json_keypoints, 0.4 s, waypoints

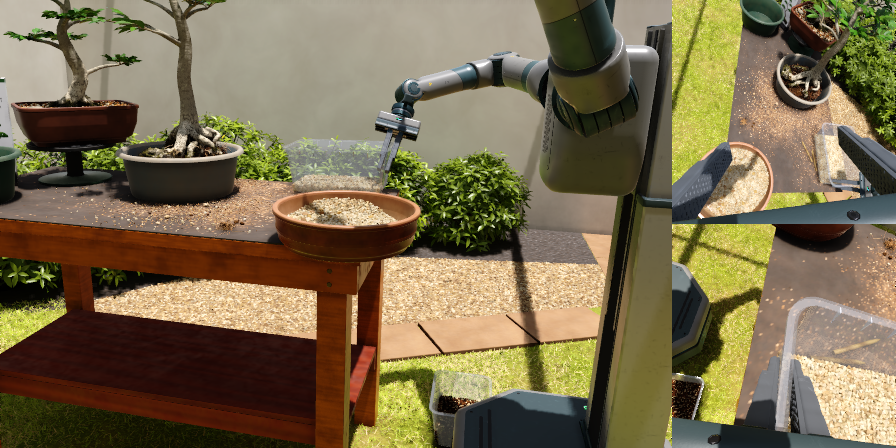R 537 -322 886, 18 57 -80, 98 0 22, 12. L 534 163 1465, 61 -29 -74, 10 -90 43, 128. Camera 276 1392 1203, 22 -94 -27, -97 -23 2
{"right": {"points": [515.8, -390.1, 982.4, 521.5, -321.9, 882.5, 552.7, -321.9, 889.5]}, "left": {"points": [461.1, 197.8, 1553.5, 541.3, 96.5, 1497.0, 526.9, 229.1, 1432.8]}}

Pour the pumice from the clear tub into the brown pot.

{"right": {"points": [511.3, -390.5, 1036.9, 529.4, -323.0, 938.9, 548.6, -323.0, 944.4]}, "left": {"points": [460.2, 198.9, 1553.7, 540.4, 97.7, 1497.2, 526.1, 230.2, 1433.1]}}
